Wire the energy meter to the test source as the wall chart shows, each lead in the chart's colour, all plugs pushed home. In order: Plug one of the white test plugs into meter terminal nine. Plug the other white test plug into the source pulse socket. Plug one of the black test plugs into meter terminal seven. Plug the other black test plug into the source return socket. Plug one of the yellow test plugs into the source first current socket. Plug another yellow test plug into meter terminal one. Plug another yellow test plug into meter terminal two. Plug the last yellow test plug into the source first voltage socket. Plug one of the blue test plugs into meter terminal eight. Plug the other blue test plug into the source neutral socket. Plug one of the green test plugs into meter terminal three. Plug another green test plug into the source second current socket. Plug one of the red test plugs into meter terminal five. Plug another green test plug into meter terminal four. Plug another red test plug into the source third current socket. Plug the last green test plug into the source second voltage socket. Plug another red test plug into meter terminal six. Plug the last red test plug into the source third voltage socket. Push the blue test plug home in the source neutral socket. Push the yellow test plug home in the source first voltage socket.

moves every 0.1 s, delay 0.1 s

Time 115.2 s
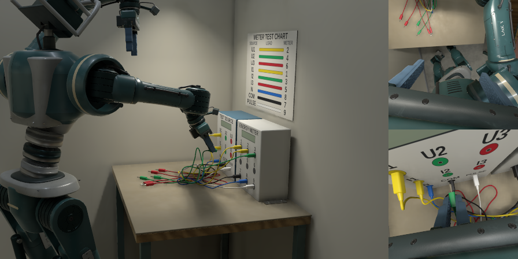C511 R523606685548587513526500403011e503546604 L449508626505599486501486401110e384469672

hold
R500501500
hold
hold
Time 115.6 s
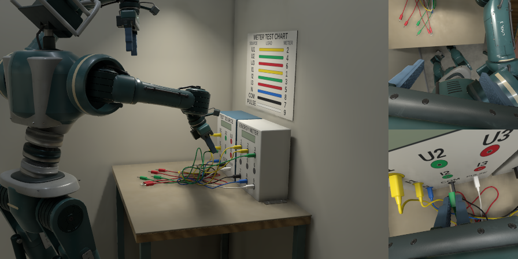C511 R523606685548587513526501403011e503546604 L449508626505599486501486401110e384469672

R503500502500499499500
R507500504500499498500
R509501504
R508500503501500499500
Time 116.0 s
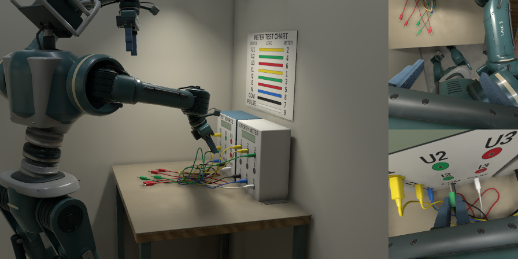C511 R524607686549586514527500404011e503546604 L449508626505599486501486401110e384469672

R509500502
R511500502
R514500504
R514499504
